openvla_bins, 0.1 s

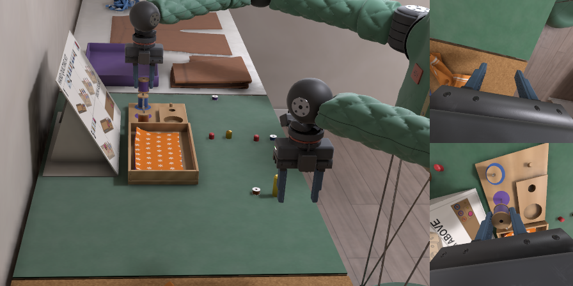R -214 -178 2151, -6 90 43, 99 1 12, 33. L 169 107 1456, -6 90 43, 99 1 12, 59. Camera 891, 6 -90 -43

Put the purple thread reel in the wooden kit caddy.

128 130 128 128 128 128 0 128 128 128 128 128 128 137
